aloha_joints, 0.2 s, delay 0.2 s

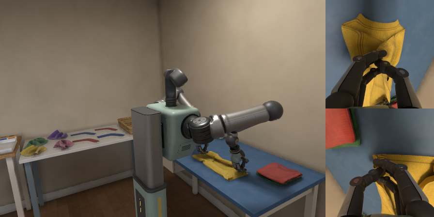R joints 107 30 -126 128 -61 -28 9, 479 -149 877, 41 -1 -91, -91 11 -41, 0, tips 0 0 141, 23 -6 141, 0 15 149, -23 -4 142. L joints 110 32 -123 138 -68 -28 7, 434 153 904, 41 0 -91, 91 -10 40, 0, tips 0 -2 140, 23 6 142, 0 -16 149, -23 6 141. Torso joints 722. Base. Camera -581 -986 1559, 50 84 -21, 86 -51 -5
[1.912, 0.550, -2.139, 2.416, -1.187, -0.493, 0.116, 0.00, 0.000, -0.002, 0.140, 0.023, 0.006, 0.142, 0.000, -0.016, 0.149, -0.023, 0.006, 0.141, 1.871, 0.528, -2.196, 2.242, -1.069, -0.497, 0.162, 0.00, 0.000, 0.000, 0.141, 0.023, -0.006, 0.141, 0.000, 0.015, 0.149, -0.023, -0.004, 0.142, 0.722, 0.000, 0.000, 0.000]

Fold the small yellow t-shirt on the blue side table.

[1.886, 0.525, -2.180, 2.428, -1.173, -0.567, 0.150, 0.00, 0.000, -0.014, 0.133, 0.023, 0.006, 0.141, 0.000, 0.007, 0.140, -0.023, 0.006, 0.141, 1.862, 0.513, -2.202, 2.249, -1.077, -0.525, 0.185, 0.00, 0.000, 0.013, 0.133, 0.023, -0.006, 0.141, 0.000, -0.007, 0.140, -0.023, -0.005, 0.141, 0.722, 0.000, 0.000, 0.000]
